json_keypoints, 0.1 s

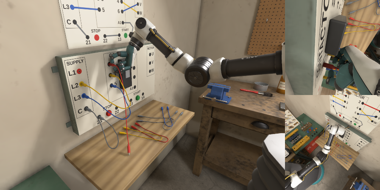R 651 -462 380, 84 48 -26, -19 -18 -96, 11, tips 18 29 107, 18 65 108, 6 44 73, -10 41 64, -21 39 58. Base. Camera 420 236 549, 11 -91 -41, -99 -11 -2
{"arm": {"points": [550.6, -520.1, 410.6, 653.9, -459.2, 394.4, 648.0, -464.8, 364.9], "thumb": [17.5, 28.8, 106.9], "index": [18.3, 64.7, 107.7], "middle": [5.9, 44.1, 72.9], "ring": [-10.0, 40.9, 63.6], "little": [-21.0, 39.0, 58.5]}, "base": [0.0, 0.0, 0.000]}

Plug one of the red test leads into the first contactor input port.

{"arm": {"points": [528.1, -523.8, 416.0, 631.2, -462.6, 399.8, 625.3, -468.2, 370.3], "thumb": [17.5, 28.9, 106.4], "index": [17.9, 64.9, 107.6], "middle": [6.1, 43.9, 74.3], "ring": [-10.0, 40.7, 65.2], "little": [-20.8, 39.1, 59.3]}}
